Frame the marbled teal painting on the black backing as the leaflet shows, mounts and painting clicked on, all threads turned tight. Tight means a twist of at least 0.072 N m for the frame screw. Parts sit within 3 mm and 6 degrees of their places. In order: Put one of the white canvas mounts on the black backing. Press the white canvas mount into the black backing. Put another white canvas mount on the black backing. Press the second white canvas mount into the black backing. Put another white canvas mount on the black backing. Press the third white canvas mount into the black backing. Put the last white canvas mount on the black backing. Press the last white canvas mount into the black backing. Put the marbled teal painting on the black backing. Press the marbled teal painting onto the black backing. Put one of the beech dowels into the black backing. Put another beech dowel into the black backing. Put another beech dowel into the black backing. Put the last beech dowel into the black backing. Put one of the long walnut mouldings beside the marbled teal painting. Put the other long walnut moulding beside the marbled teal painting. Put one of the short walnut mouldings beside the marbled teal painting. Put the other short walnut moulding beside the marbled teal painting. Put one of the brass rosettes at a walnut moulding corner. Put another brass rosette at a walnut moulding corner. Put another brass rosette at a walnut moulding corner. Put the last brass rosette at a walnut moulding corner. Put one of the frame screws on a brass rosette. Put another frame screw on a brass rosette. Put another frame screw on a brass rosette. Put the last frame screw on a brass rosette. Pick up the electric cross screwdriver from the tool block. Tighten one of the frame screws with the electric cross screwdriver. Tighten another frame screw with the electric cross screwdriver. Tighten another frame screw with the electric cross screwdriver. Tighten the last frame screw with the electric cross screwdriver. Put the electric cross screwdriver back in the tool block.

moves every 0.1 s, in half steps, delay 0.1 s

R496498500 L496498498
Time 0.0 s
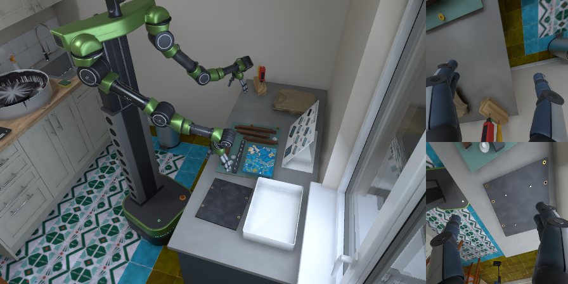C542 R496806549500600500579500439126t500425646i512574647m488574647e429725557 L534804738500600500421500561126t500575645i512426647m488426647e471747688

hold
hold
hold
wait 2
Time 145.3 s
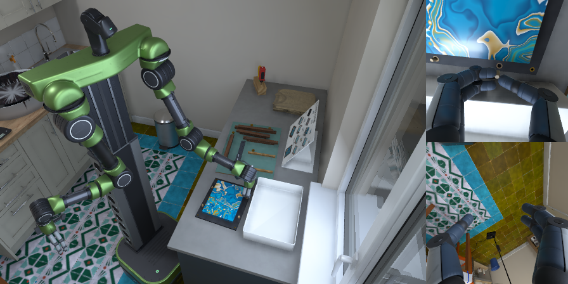C542 R314808429517594471575468442084t500449646i512550647m488550647e380763493 L537846524493600493539509592002t500511629i512491631m488492630e462759549

L499540502
L499536502
L499530502
hold
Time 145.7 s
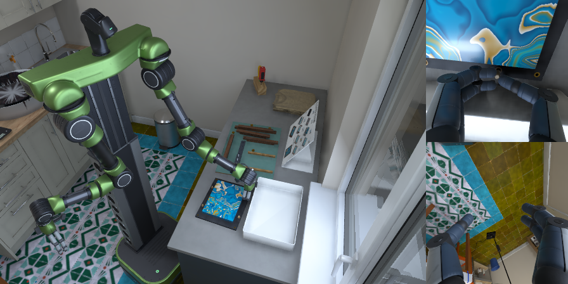C542 R314808429517594471575468442084t500449646i512550647m488550647e380763493 L538852524493600493539509592002t500511629i512491631m488492630e465758547

hold
hold
hold
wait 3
Lt500502500i500498500m500498500
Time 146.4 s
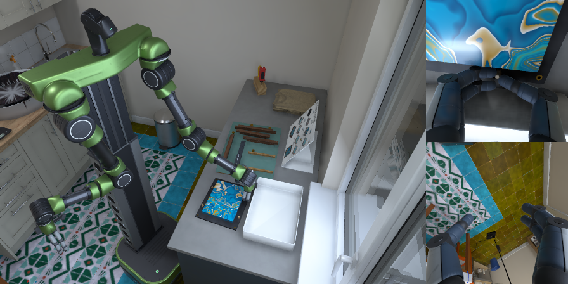C542 R314808429517594471575468442084t500449646i512550647m488550647e380763493 L538854524493600493539509592002t500511629i512491631m488492630e466757547

Lt500503500i500497500m500497500
Lt500504500i500496500m500496500
Lm500496500
Lm500496500
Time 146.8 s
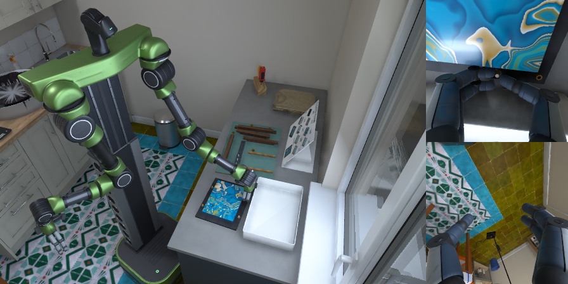C542 R314808429517594471575468442084t500449646i512550647m488550647e380763493 L538854524493600493539509592007t500513629i512488631m488490630e466757547

hold
L500492500m500498501
L500480500
L497466501
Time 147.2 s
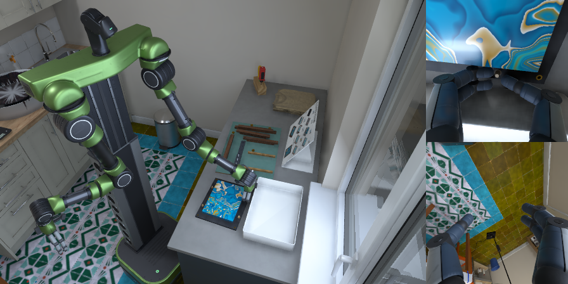C542 R314808429517594471575468442084t500449646i512550647m488550647e380763493 L538853524493600493539509592011t500515629i512486631m488486630e466757547

L497456501
L496458503
hold
hold
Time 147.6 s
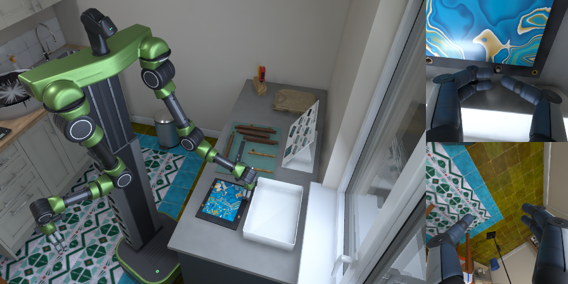C542 R314808429517594471575468442084t500449646i512550647m488550647e380763493 L538847524493600493539509592012t500515629i512486631m488486631e463759549

hold
hold
hold
L492484523500484500500t500505501i500495500m500495500
L483472550501466498500
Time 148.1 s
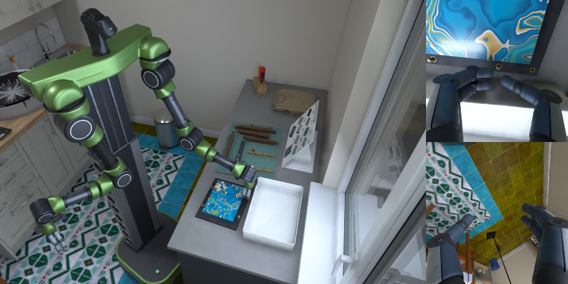C542 R314808429517594471575468442084t500449646i512550647m488550647e380763493 L538846524493600493539509592012t500515629i512486631m488486631e462759549

L475466586503450499500
L469468613503440499500t500502500
L465478631504436500500i500499500
L462486641504436500500
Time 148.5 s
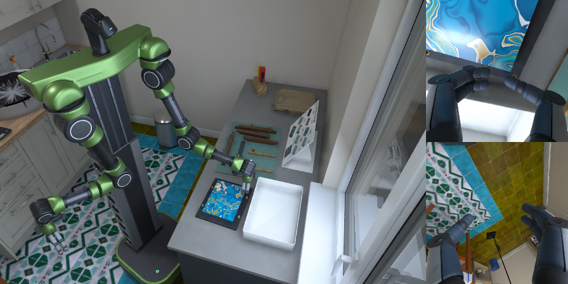C542 R314808429517594471575468442084t500449646i512550647m488550647e380763493 L534842537496600492514508599021t500520630i512482631m488481631e456762556

L461492643504436500500
L462494646504436502500
L463494644505434503500
L462494646505432503500
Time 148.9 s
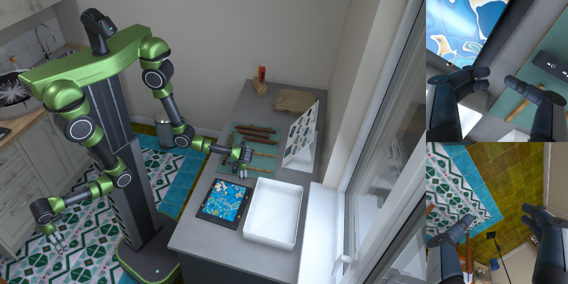C542 R314808429517594470575468442084t500449646i512550647m488550647e380763493 L530840557498600493484507598022t500520630i512481631m488481631e451763560

L465492645505430503500
L464490647505428503500
L465488645506430501500
L465488645506432501500
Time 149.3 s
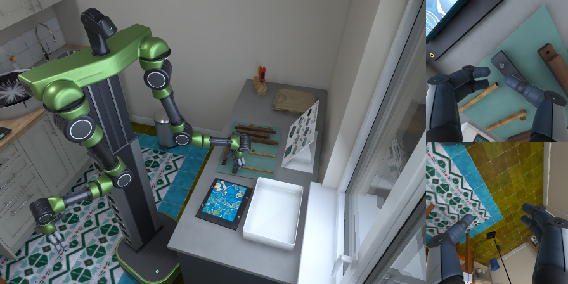C542 R314808429517594470575468442084t500449646i512550647m488550647e380763493 L524839582500600494445504583022t500520630i512481631m488481631e450764566

L465488645506434501500
L462490646505436503500
L463494644505436503500
L463500640505436503500
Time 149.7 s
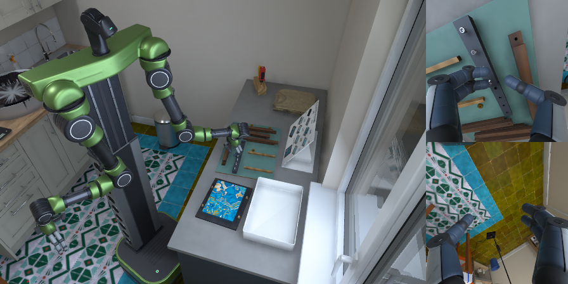C542 R314808429517594470575468442084t500449646i512550647m488550647e380763493 L519838605501600497419502558022t500520630i512481631m488481631e453763572

L469506622505440503500
L473510600505446503500
L481510564504464502500
L488504534502480501500
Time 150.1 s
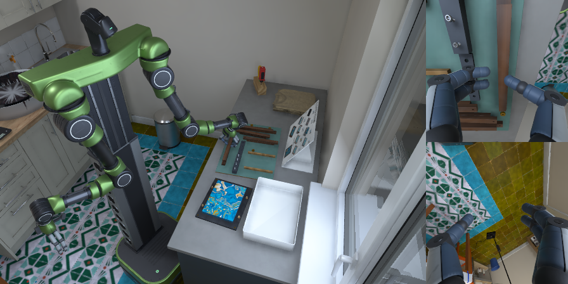C542 R314808429517594470575468442084t500449646i512550647m488550647e380763493 L514839624500600499405500530022t500520630i512481631m488481631e458760580

hold
L498498504
hold
hold
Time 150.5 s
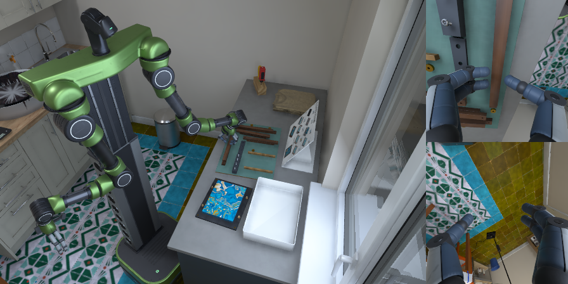C542 R314808429517594470575468442084t500449646i512550647m488550647e380763493 L513839627500600500403500525022t500520630i512481631m488481631e459760581

L498514499
L498530499
L498544499
L498546499
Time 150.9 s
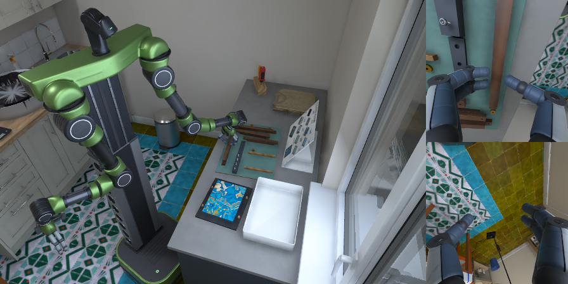C542 R314808429517594470575468442084t500449646i512550647m488550647e380763493 L513842626500600500403500525022t500520630i512481631m488481631e460759582

L497542501
L497532501
L497520501
hold
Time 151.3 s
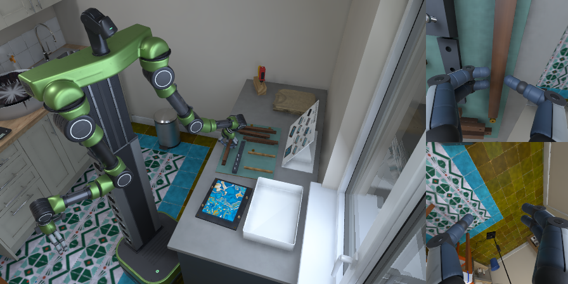C542 R314808429517594470575468442084t500449646i512550647m488550647e380763493 L513849627500600499403500525022t500520630i512481631m488481631e462758583

hold
L498500499
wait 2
Lt500495500i500505500m500505500
hold
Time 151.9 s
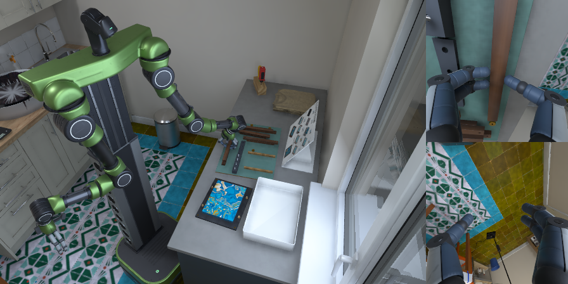C542 R314808429517594470575468442084t500449646i512550647m488550647e380763493 L513849627500600500403500525022t500520630i512481631m488481631e463758583

Lt500497500i500505500m500505500
Lt500498499i500501499m500501499
L498500499502500501500t500496497i500503498m500502498
Li500502498
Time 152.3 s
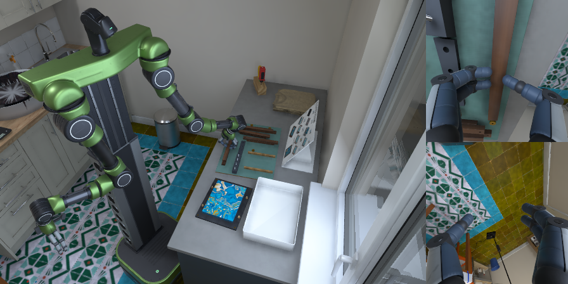C542 R314808429517594470575468442084t500449646i512550647m488550647e380763493 L514849627500600500403500525015t500517629i512484631m488484631e463758583

Lt500496498i500503498m500503498
Lm500503499
L498498499
L498496499t500496499i500504499m500504499
L498494499
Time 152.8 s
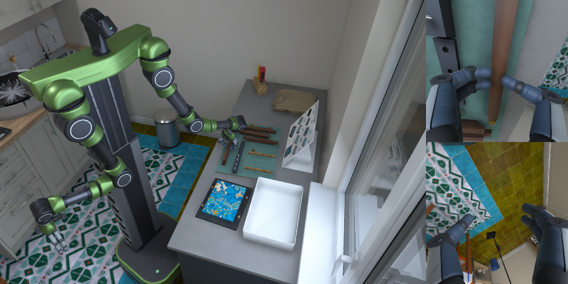C542 R314808429517594470575468442084t500449646i512550647m488550647e380763493 L514849627499600500403499525014t500516629i512484631m488484631e463758583

Lt500495498i500505498m500505498
L498490499t500494497
L497480501
L497470501
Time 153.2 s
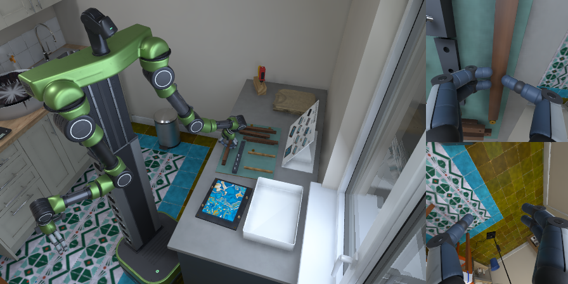C542 R314808429517594470575468442084t500449646i512550647m488550647e380763493 L514848627499600500403499525014t500516629i512485631m488485631e462758583

L497458501t500493496i500506497m500506497
L498454499
L498462499
L498476499
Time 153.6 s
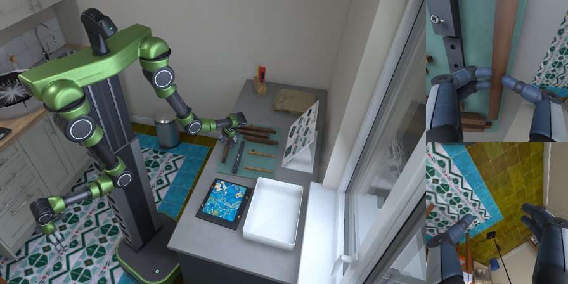C542 R314808429517594470575468442084t500449646i512550647m488550647e380763493 L514842627500600501403499525014t500516629i512485631m488485631e460759581

hold
hold
hold
L490484517500494500500
L482472538500488500500
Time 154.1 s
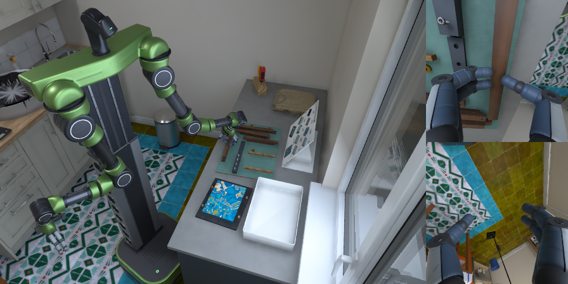C542 R314808429517594470575468442084t500449646i512550647m488550647e380763493 L513841627499600500403499525014t500516629i512485631m488485631e459760581

L473466567500482500500
L468468591500478500500
L461470607500474500500
L458470613500472500500
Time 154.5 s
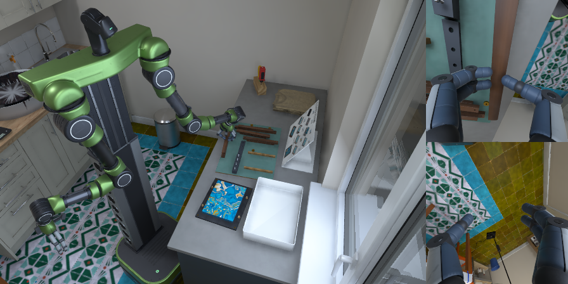C542 R314808429517594470575468442084t500449646i512550647m488550647e380763493 L510836637499600500401499515014t500516629i512485631m488485631e460758587

L455478605500474500500
L457486590500476500500
L469494561
L482496534
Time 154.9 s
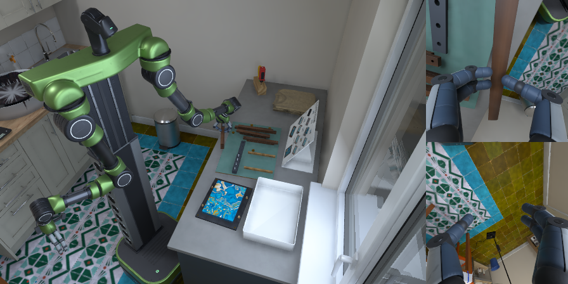C542 R314807429517594470575468442084t500449646i512550647m488550647e380763493 L504833653499600500400500501014t500516629i512485631m488485631e462755596

hold
L496498503502498501500
hold
L498498499
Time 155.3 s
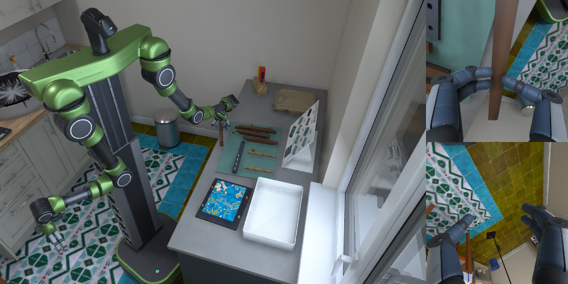C542 R314808429517594470575468442084t500449646i512550647m488550647e380763493 L502833656499600500400499499014t500516629i512485631m488485631e462754597

hold
B498506500
Lt500492495i500505498 B495516500
B491527500
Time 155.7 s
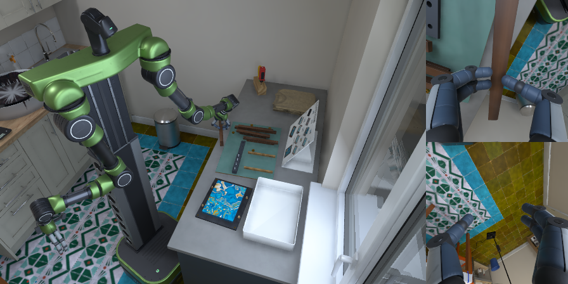C542 R315808430518594471575468442084t500449646i512550647m488550647e381763495 L503833657499600501400499499014t500516629i512485631m488485631e463754599

L501504507498500499500 B487537500
B483546500
B481553500
B480557500
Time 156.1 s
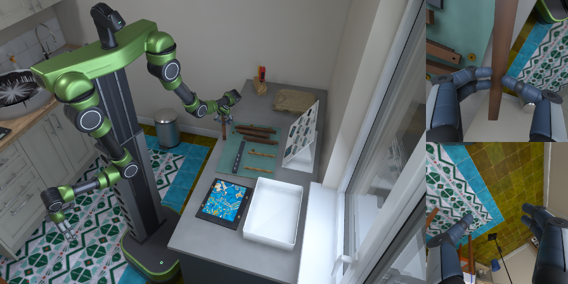C542 R321808450517594471575468442084t500449646i512550647m488550647e387763514 L509833677500600500400500499014t500516629i512485631m488484631e469754618

B480559500
B480558501
B481554501
B483549500
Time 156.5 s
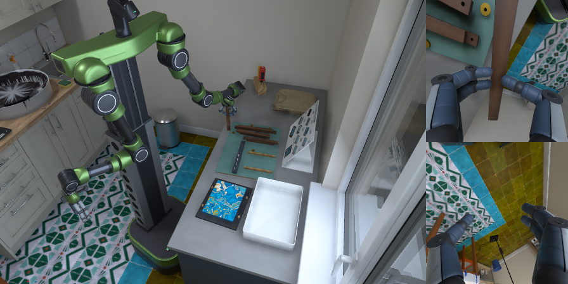C542 R330807474517594470575468443084t500449646i512550647m488550647e395763538 L517834701500600500400500498014t500516629i512485631m488484631e477754642

B486542500
B489532500
B492521500
B496510500
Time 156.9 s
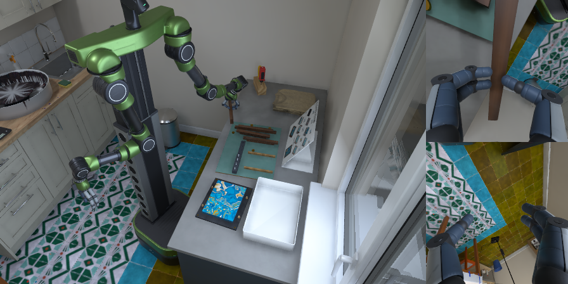C542 R335807489517594470575468443084t500449646i512550647m488550647e400763552 L522834716499600500400499498014t500516629i512484631m488484631e481755656

hold
hold
hold
hold
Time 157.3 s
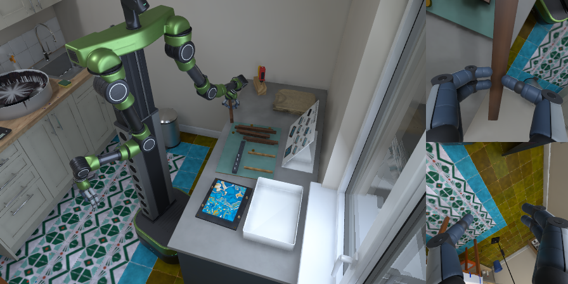C542 R334808488518594471575468443084t500449646i512550647m488550647e400763552 L522833715500600500400500498014t500516629i512484631m488484631e482755656

hold
L500500504
hold
hold
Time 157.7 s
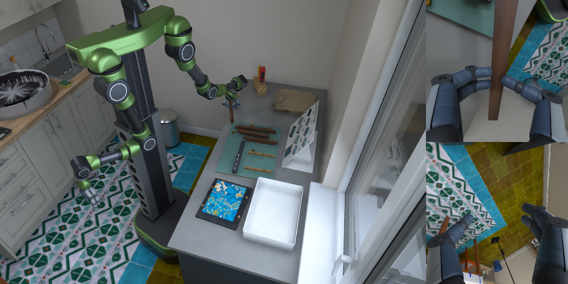C542 R335807489517594470575468443084t500449646i512550647m488550647e400763553 L522834716499600500400499498014t500516629i512484631m488484631e482754657

hold
hold
hold
hold
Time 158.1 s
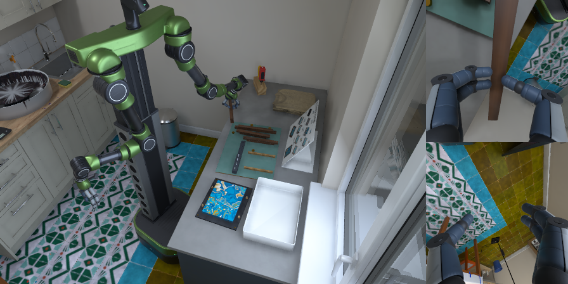C542 R335808489518594470575468443084t500449646i512550647m488550647e400763553 L522833716500600500400500498014t500516629i512484631m488484631e482754657

hold
L498488490500518500500
L498478477500538500500
L499472446500558500500
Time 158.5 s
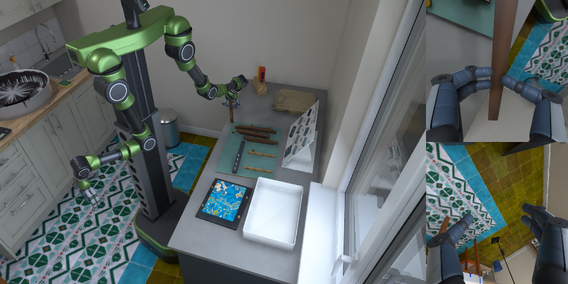C542 R335807489517594470575468443084t500449646i512550647m488550647e400763553 L522832715500600500400500505014t500516629i512484631m488484631e481755655

L497472417500572500500
L498476386500578500500
L499480367501578498500
L498484353501576498500
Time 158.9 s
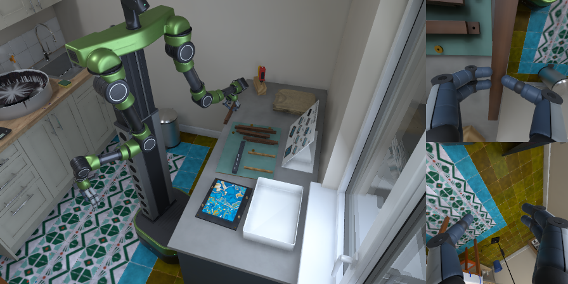C542 R335808489517594470575468443084t500449646i512550647m488550647e400763553 L522829700500600500410500543014t500515629i512484631m488484631e471762640

L498490349500572500500
L497492346500568500500
L499496347500564500500
L499498347498562499500
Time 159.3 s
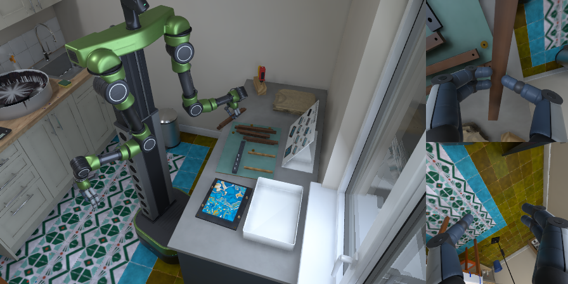C542 R335808489517594470575468443084t500449646i512550647m488550647e400763553 L522827679500600501429499571014t500515629i512484631m488484631e460765630

L500500345498562499500
L500500345498562499500
L500500345498564499500
L499500347498564499500
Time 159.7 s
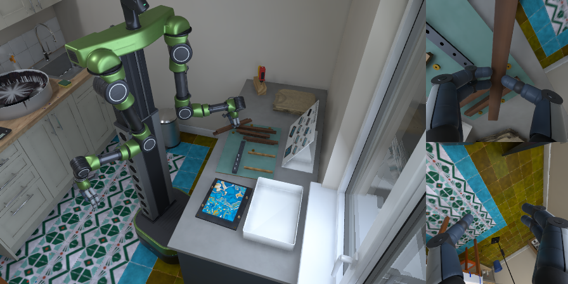C542 R334808488517594471575468443084t500449646i512550647m488550647e400763553 L522827652500600501461499592014t500515629i512484631m488484631e444765624

L499500347498566499500
L499500347496566498500
L502500346496568498500
L500500345496570500500
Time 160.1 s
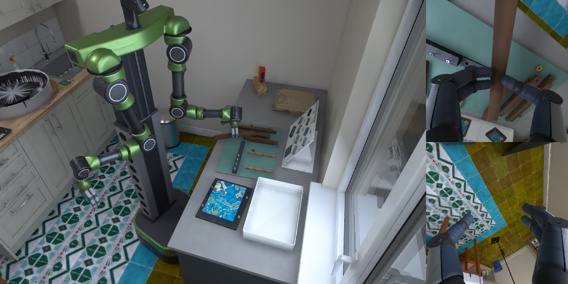C542 R334808488517594471575468443084t500449646i512550647m488550647e400763553 L522827632500600501491499600014t500515629i512484631m488484631e439765626

L502500346497570501500
L502500346497570501500
L503500344498570499500
L503500344498570499500
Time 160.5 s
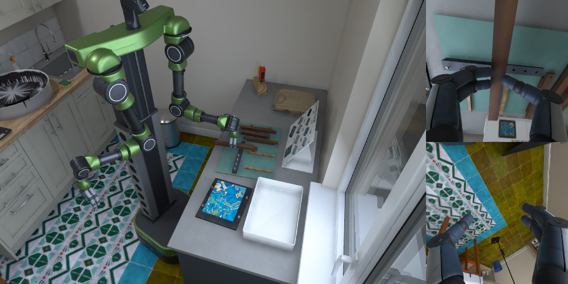C542 R334808488517594471575468443084t500449646i512550647m488550647e400763553 L523827605501600501533499594014t500515629i512484631m488484631e442765630

L501500343497570501500
L501498343497568501500
L501498343497568501500
L503498344497566501500
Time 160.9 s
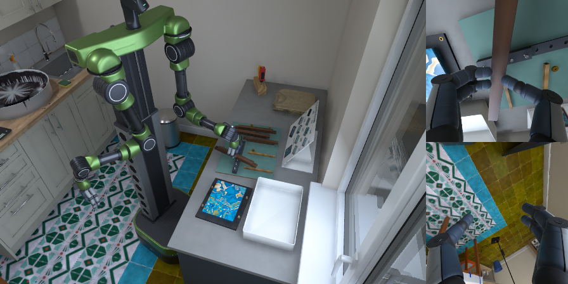C542 R334808488517594471575468443084t500449646i512550647m488550647e400763553 L523827581501600501566499575014t500515629i512484631m488484631e449765627

L503498344497566501500
L503498344497566501500
L502498346498566499500
L502498346498566499500
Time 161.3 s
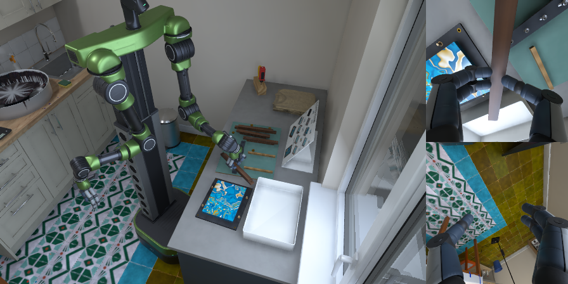C542 R335808488517594471575468443084t500449646i512550647m488550647e400763553 L523827557500600501588499547014t500515629i512484631m488484631e456765617

L500500345498566499500
L500502345497568501500
L502506346497572501500
L502510355497576501500
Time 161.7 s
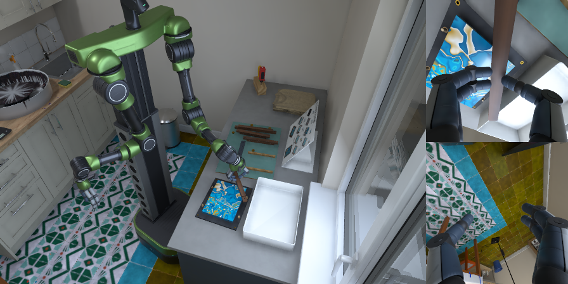C542 R334808488517594471575468443084t500449646i512550647m488550647e400763553 L523828533500600501599500513014t500515629i512484631m488484631e462763604

L501516366498578499500
L501522394498574499500
L502526426498566499500
L502520459497546501500
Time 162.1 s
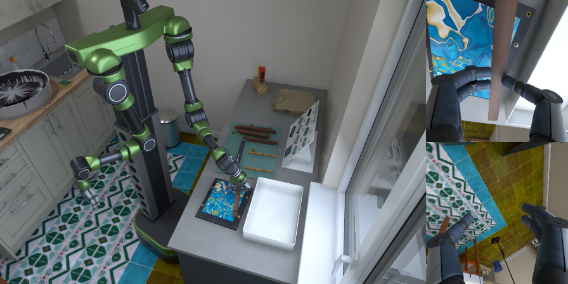C542 R334808488518594471575468443084t500449646i512550647m488550647e400763553 L523831515500600501597500477014t500515629i512484631m488484631e466760595

hold
hold
hold
L499498502498500499500
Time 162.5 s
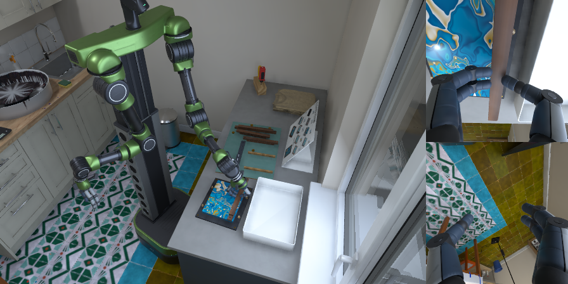C542 R334808488518594471575468443084t500449646i512550647m488550647e400763553 L523833512500600500593500462014t500515629i512484631m488484631e468758593

hold
L499498502
L502500501
L510508498
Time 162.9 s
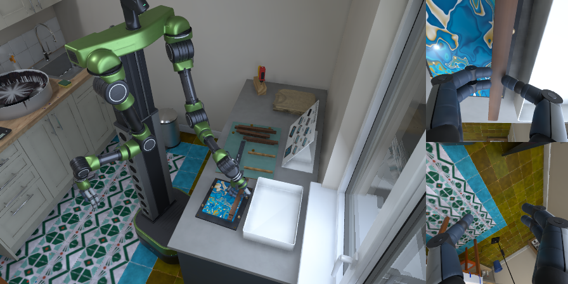C542 R334808488518594471575468443084t500449646i512550647m488550647e400763553 L523833512500600500593500462014t500515629i512484631m488484631e467759593

L521516492
L529526489
L532532489503500499500
L527538490
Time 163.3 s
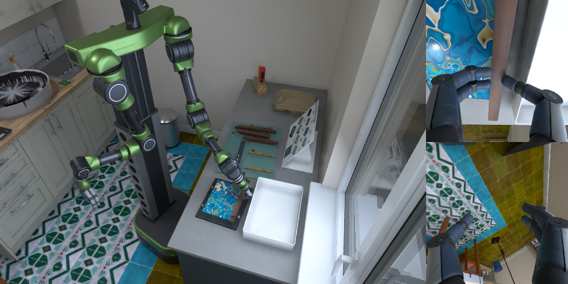C542 R334808488518594471575468443084t500449646i512550647m488550647e400763553 L527837510500600500593500462014t500515629i512484631m488484631e470756589

L519540493
L511538496
L504534500
L502528501
